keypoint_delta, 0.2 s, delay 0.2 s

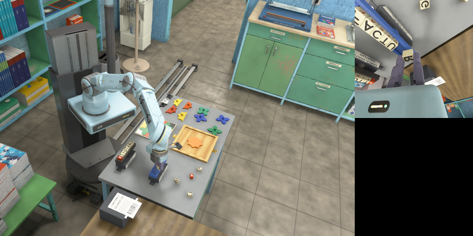R 38 1026 848, 9 99 -7, 67 -11 -74, 20. Base. Camera 1140, 7 65 75, 99 -11 0

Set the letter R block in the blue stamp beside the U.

R487512515504499487506501523 B500500500
